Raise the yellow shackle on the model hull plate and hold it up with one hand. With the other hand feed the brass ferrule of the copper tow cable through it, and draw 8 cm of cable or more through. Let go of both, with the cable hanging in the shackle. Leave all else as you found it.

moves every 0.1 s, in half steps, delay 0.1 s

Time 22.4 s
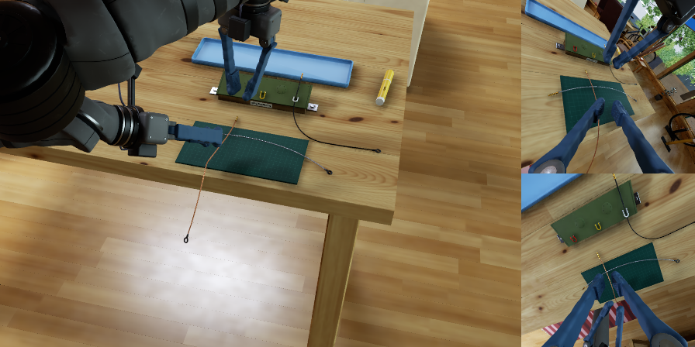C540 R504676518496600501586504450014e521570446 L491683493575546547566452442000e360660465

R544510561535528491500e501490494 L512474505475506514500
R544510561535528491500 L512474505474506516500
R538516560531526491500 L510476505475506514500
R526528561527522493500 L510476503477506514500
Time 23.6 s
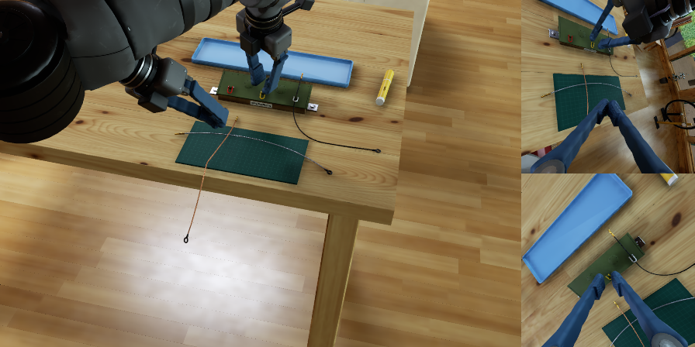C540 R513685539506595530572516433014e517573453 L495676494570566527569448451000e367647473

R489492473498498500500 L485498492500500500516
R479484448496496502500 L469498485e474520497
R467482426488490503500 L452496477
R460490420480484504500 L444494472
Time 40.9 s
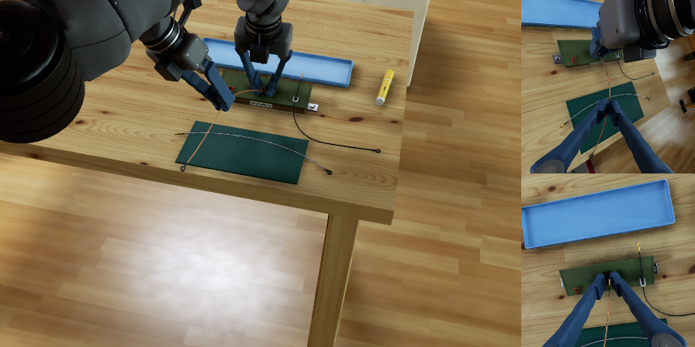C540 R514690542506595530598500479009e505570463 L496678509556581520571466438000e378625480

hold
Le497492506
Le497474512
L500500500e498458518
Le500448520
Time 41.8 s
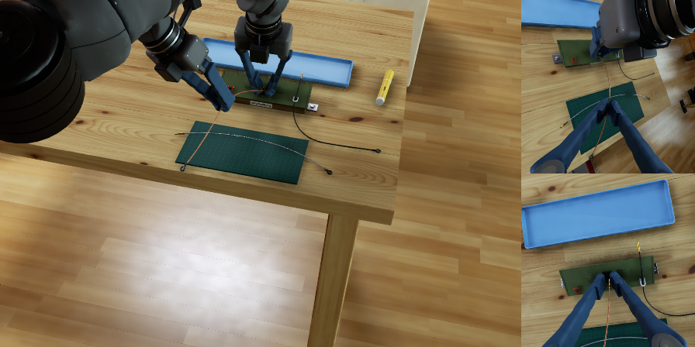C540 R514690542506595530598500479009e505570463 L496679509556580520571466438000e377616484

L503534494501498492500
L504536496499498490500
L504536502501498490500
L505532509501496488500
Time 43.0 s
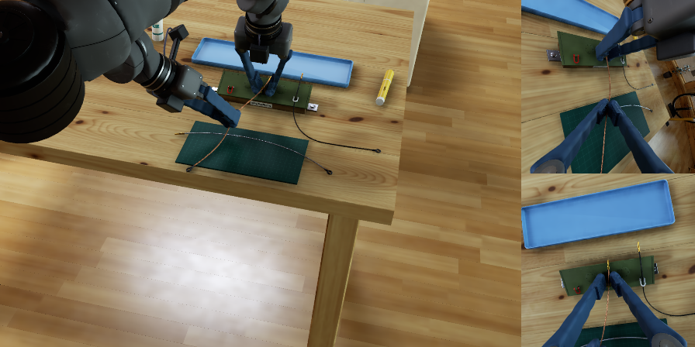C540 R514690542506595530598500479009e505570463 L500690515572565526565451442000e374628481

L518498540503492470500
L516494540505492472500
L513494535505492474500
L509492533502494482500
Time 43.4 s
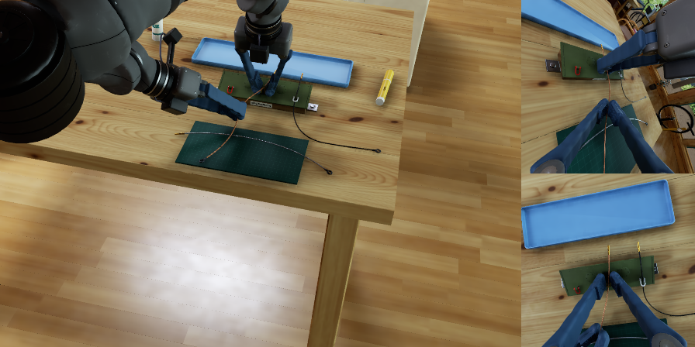C540 R514690542506595530598500479009e505570463 L503690523581550531558441444000e374635477

L505492529501496488500
L504492524
L502494516
L501496510
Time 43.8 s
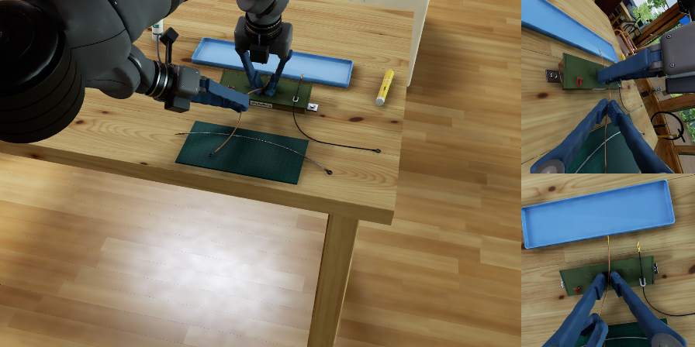C540 R514690542506595530598500479009e505570463 L504688527583544533555438445000e376634477

hold
hold
hold
R502498502502500500513 L500500500500500500522
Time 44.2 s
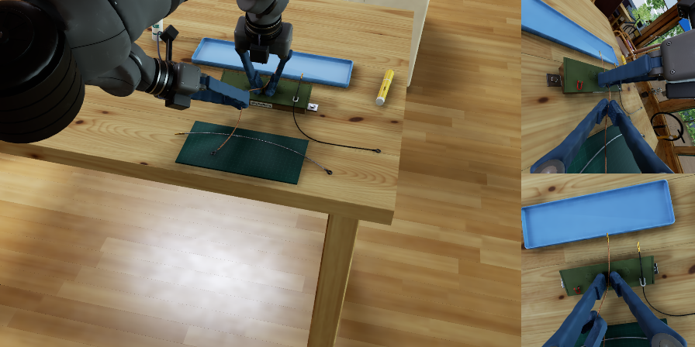C540 R514690542506595530598500479009e505570463 L504688528583544533555438445000e376633477

R500498500
hold
hold
hold
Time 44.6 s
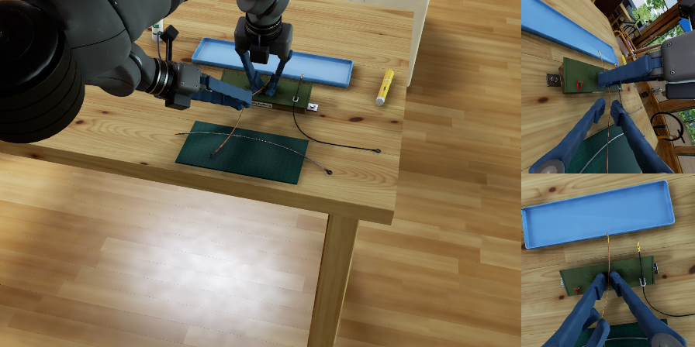C540 R514690542506595531598500479013e506570463 L505688528583544533555438445022e376633477

R500498498 L498500502
R500488496e511496489 L486494501
R499474490498500500508e520488478 L470488499500500500508
R500458480e532478461 L448476495500500502500
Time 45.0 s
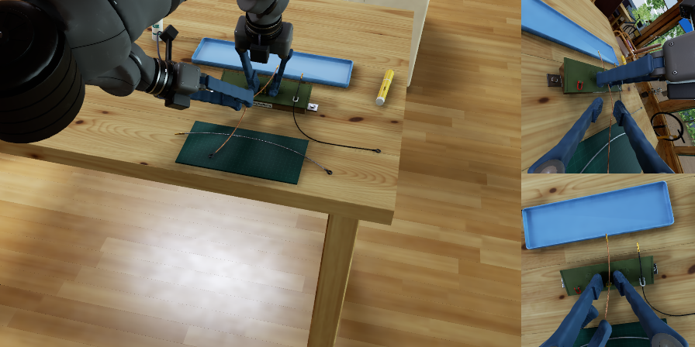C540 R514689542506595531598500479027e507569462 L503688528583544533555438445022e373635478

R503444472e541472448 L433462489499502506500
R512432459500500500500e549464431 L420448480499504510500
R519422450e546454422 L410438471498506516500
R524420442e540448420 L405434464498506520500
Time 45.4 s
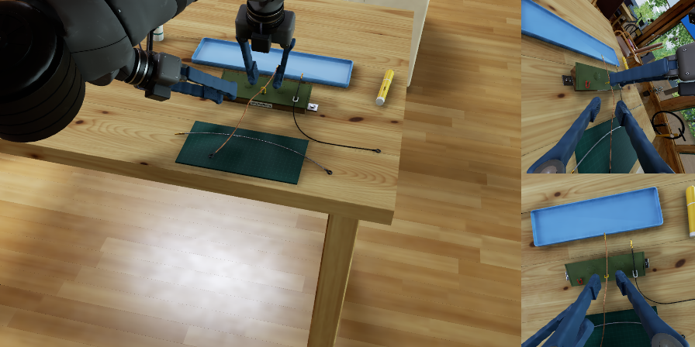C540 R515679537507595530598500479030e514563451 L492681526582547533557440444030e356636486

R524424440e534450421 L405432462498506520500
R519438450 L421446468498506518500
R514456463 L440460476497506514500
R508476479 L467478485
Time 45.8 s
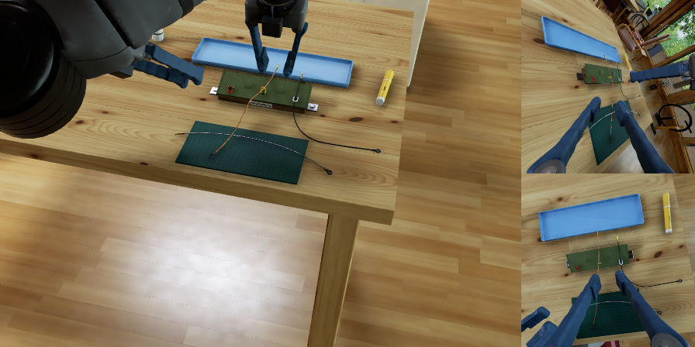C540 R518667528506595531598500479030e519556440 L477670520577556530562446443030e343629493

L485490492
hold
hold
hold
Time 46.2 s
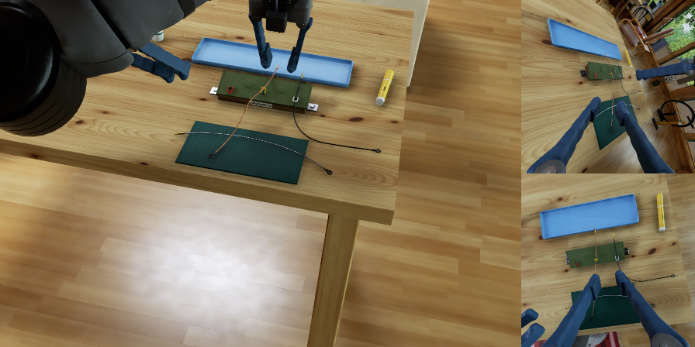C540 R519665526506595530598500479030e520555438 L474668519576558529562446443030e341627494

hold
hold
hold
hold
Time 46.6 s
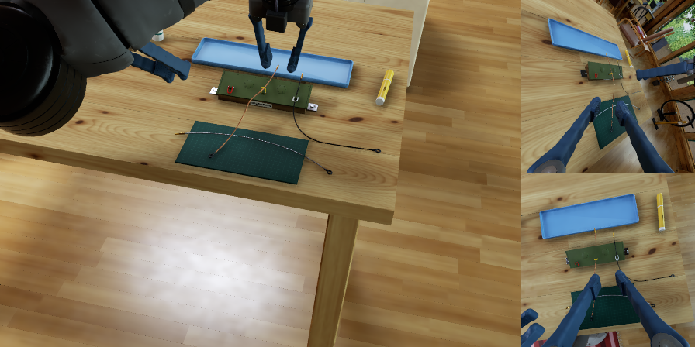C540 R519665526506595530598500479030e520555438 L474669519576558528562446443030e341627494

hold
hold
hold
hold
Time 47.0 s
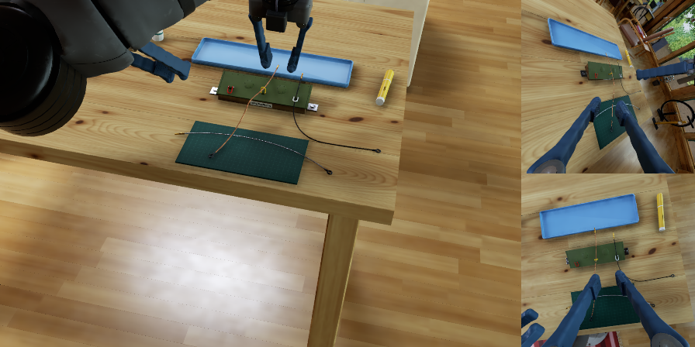C540 R519665526506595530598500479030e520555438 L474669519576558528562446443030e341627494

done
